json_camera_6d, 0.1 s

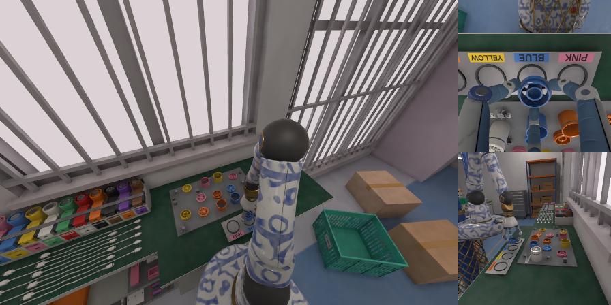R 97 310 770, -1 78 63, -100 -7 7, 50, tips 0 -33 147, 28 17 146, -30 17 146. Base. Camera 1549, 0 -77 -63
{"arm": {"position": [0.097, 0.310, 0.770], "rotation": [-0.095, 0.628, -0.773, -0.995, -0.066, 0.069], "gripper": 0.050, "thumb": [0.000, -0.033, 0.147], "index": [0.028, 0.017, 0.146], "middle": [-0.030, 0.017, 0.146]}, "base": [0.000, 0.000, 0.000]}

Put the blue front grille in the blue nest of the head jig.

{"arm": {"position": [0.104, 0.318, 0.774], "rotation": [-0.095, 0.627, -0.773, -0.996, -0.061, 0.072], "gripper": 0.036, "thumb": [0.000, -0.024, 0.144], "index": [0.017, 0.010, 0.143], "middle": [-0.018, 0.010, 0.143]}, "base": [0.000, 0.000, 0.000]}
